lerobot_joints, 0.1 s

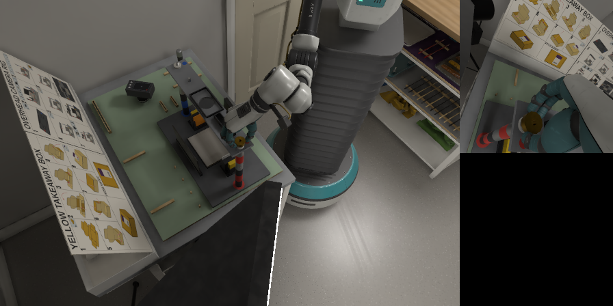R joints 48 0 75 -33 -102 50, 591 -318 1111, 0 0 -100, 46 -89 0, 27, tips 15 24 125, 24 66 126, 6 66 125, -10 43 56, -22 42 51. Torso joints 447. Base. Camera 1141 -214 1948, -51 -12 -85, -22 97 -1
{"j1.pos": 48.0, "j2.pos": -0.4, "j3.pos": 75.2, "j4.pos": -33.5, "j5.pos": -102.0, "j6.pos": 49.7, "grip.pos": 28, "thumb_x.pos": 14.8, "thumb_y.pos": 24.2, "thumb_z.pos": 124.6, "index_x.pos": 24.3, "index_y.pos": 66.2, "index_z.pos": 125.7, "middle_x.pos": 5.8, "middle_y.pos": 66.4, "middle_z.pos": 125.2, "ring_x.pos": -10.0, "ring_y.pos": 43.3, "ring_z.pos": 55.7, "little_x.pos": -21.9, "little_y.pos": 41.6, "little_z.pos": 51.0, "t1.pos": 446.6, "forward.pos": 0.0, "left.pos": 0.0, "turn_left.pos": 0.0}

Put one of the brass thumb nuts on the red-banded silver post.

{"j1.pos": 43.0, "j2.pos": 5.0, "j3.pos": 87.4, "j4.pos": -14.5, "j5.pos": -97.6, "j6.pos": 25.0, "grip.pos": 33, "thumb_x.pos": 13.7, "thumb_y.pos": 22.2, "thumb_z.pos": 124.6, "index_x.pos": 24.3, "index_y.pos": 68.5, "index_z.pos": 125.6, "middle_x.pos": 5.8, "middle_y.pos": 69.2, "middle_z.pos": 125.2, "ring_x.pos": -10.2, "ring_y.pos": 43.6, "ring_z.pos": 55.5, "little_x.pos": -21.4, "little_y.pos": 41.4, "little_z.pos": 51.4, "t1.pos": 446.5, "forward.pos": 0.1, "left.pos": 0.1, "turn_left.pos": 0.0}
